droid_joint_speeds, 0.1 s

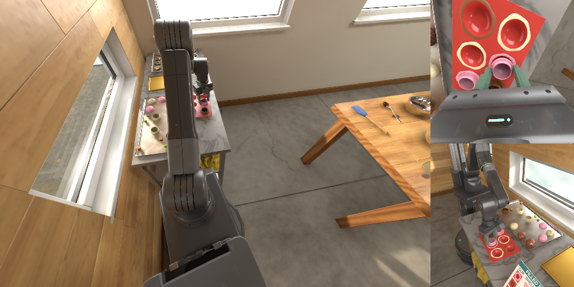R joints 17 60 61 0 59 -26, 646 -246 48, 0 0 -100, 16 -99 0, 49. Torso joints 462. Base. Camera -101 -28 692, 52 -21 -83, -37 -93 0

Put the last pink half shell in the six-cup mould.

[0.00, 0.06, 0.00, 0.00, -0.06, 0.00, 0.58, 0.000, 0.000, 0.000, 0.00]
